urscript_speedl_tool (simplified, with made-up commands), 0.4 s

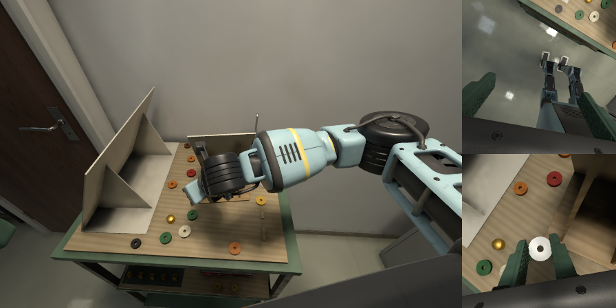R -91 443 329, -37 82 44, 76 -1 65, 28. L -276 173 66, 0 100 0, 98 0 20, 110. Base. Head -12 43. Camera 562, 0 68 73, 100 0 0

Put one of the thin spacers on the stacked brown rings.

right: speedl(in_tool([-0.027, 0.185, -0.161, -0.06, 0.05, 0.09]), a=5)
right: rq_move(196)
left: speedl(in_tool([0.000, 0.000, 0.000, 0.00, 0.00, 0.00]), a=5)
left: rq_move(0)
set_base([0.000, 0.000, 0.000])
set_head([0.00, 0.00])
